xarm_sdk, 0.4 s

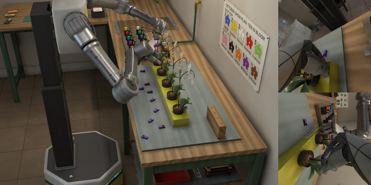R 538 -40 151, 71 6 -71, -9 100 0, 3, tips 18 38 121, 18 67 123, 7 49 67, -11 47 60. L 526 148 64, 11 -17 -98, 87 50 1, 0, tips 19 -46 120, 20 -55 121, 7 -49 68, -11 -47 60. Base. Camera 133 -1901 1163, 12 83 -54, 99 -16 -2
right.set_servo_cartesian([538.0, -39.8, 150.7, -179.9, 45.1, -174.9])
right.set_gripper_position(28)
right.move_thumb(17.7, 38.2, 121.5)
right.move_index(18.3, 66.6, 123.4)
right.move_middle(6.8, 49.0, 67.0)
right.move_ring(-10.8, 46.8, 60.3)
left.set_servo_cartesian([526.4, 148.2, 64.1, 179.5, 11.8, 119.9])
left.set_gripper_position(0)
left.move_thumb(19.1, -46.2, 120.4)
left.move_index(20.2, -55.1, 121.1)
left.move_middle(7.3, -48.8, 67.5)
left.move_ring(-10.8, -47.1, 60.0)
base.move(0.0, 0.0, 0.0)

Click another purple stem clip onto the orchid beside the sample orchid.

right.set_servo_cartesian([536.3, -39.3, 151.1, -179.9, 45.0, -174.9])
right.set_gripper_position(112)
right.move_thumb(15.7, 29.3, 121.6)
right.move_index(18.0, 71.7, 124.0)
right.move_middle(6.8, 47.8, 76.0)
right.move_ring(-10.8, 44.7, 68.3)
left.set_servo_cartesian([526.9, 149.4, 54.4, 179.6, 11.9, 120.0])
left.move_thumb(22.1, -73.2, 106.5)
left.move_index(25.1, -32.0, 106.0)
left.move_middle(7.3, -48.0, 68.1)
left.move_ring(-10.8, -47.2, 60.0)
base.move(0.1, 0.1, 0.0)
